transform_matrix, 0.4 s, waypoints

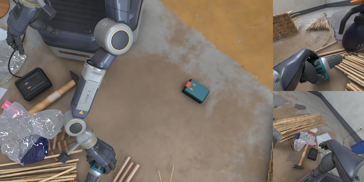R 352 -3 406, 4 11 -99, 63 -77 -6, 96, tips 15 -12 123, 21 106 124, 4 106 125, -13 107 122, -28 104 102. L 686 214 110, 41 -11 -91, -27 -96 0, 48, tips 15 -13 124, 20 -77 125, 4 -75 125, -13 -73 122, -28 -75 110. Camera 624 348 1038, -27 -5 -96, -19 98 0
right matrix: 0.772 0.634 0.039 0.352 0.628 -0.771 0.107 -0.003 0.098 -0.058 -0.994 0.406; gripper: 0.096; thumb: 0.015 -0.012 0.123; index: 0.021 0.106 0.124; middle: 0.004 0.106 0.125; ring: -0.013 0.107 0.122; little: -0.028 0.104 0.102
left matrix: 0.871 -0.275 0.407 0.686 -0.250 -0.961 -0.114 0.214 0.422 -0.003 -0.906 0.110; gripper: 0.048; thumb: 0.015 -0.013 0.124; index: 0.020 -0.077 0.125; middle: 0.004 -0.075 0.125; ring: -0.013 -0.073 0.122; little: -0.028 -0.075 0.110

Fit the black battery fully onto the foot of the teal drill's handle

right matrix: 0.772 0.635 0.041 0.351 0.628 -0.771 0.108 -0.003 0.100 -0.057 -0.993 0.407
left matrix: 0.870 -0.274 0.410 0.680 -0.250 -0.962 -0.113 0.214 0.426 -0.004 -0.905 0.146; gripper: 0.032; thumb: 0.017 -0.046 0.116; index: 0.021 -0.058 0.121; middle: 0.004 -0.064 0.122; ring: -0.012 -0.069 0.121; little: -0.027 -0.074 0.110
